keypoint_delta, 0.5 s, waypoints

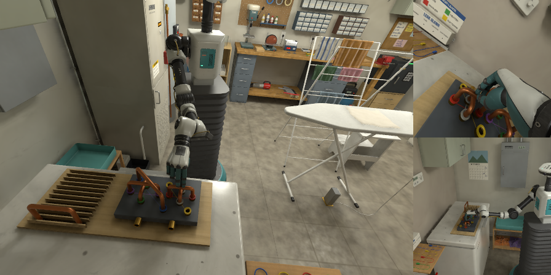R -48 572 457, -2 91 -42, -6 -42 -91, 0, tips 15 43 123, 24 53 125, 6 56 125, -9 41 64, -21 39 58. Base. Camera 695, 5 61 79, 100 -8 0

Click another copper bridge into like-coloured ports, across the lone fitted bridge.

R499502496501503506501499497t501504499i499496499m500495498r499500499l500500500 B500500500
